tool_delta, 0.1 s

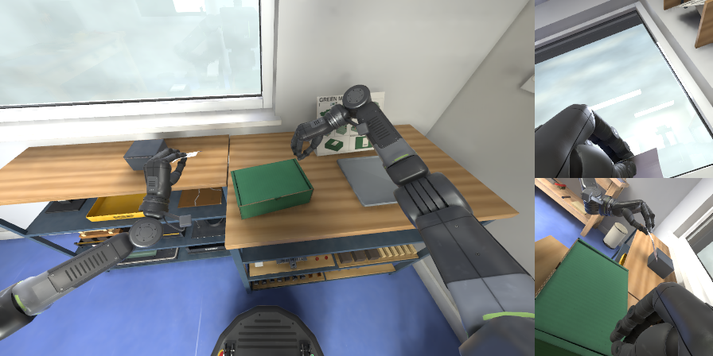R 113 393 463, -20 98 -2, -97 -21 -11, 0, tips 15 41 124, 21 51 125, 4 50 125, -13 51 122, -27 53 110. L -255 354 409, 20 22 95, 14 96 -25, 0, tips 15 -43 124, 19 -53 125, 5 -53 125, -12 -50 120, -27 -49 109. Base. Head 0 42. Camera 519, 0 74 68, 100 0 0

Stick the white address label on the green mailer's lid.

R500500500t500503499i499498499m500500500r500500500l500500500 L552511505502498498500t503482493i501513495m500506497r500501500l500500500 B500500500
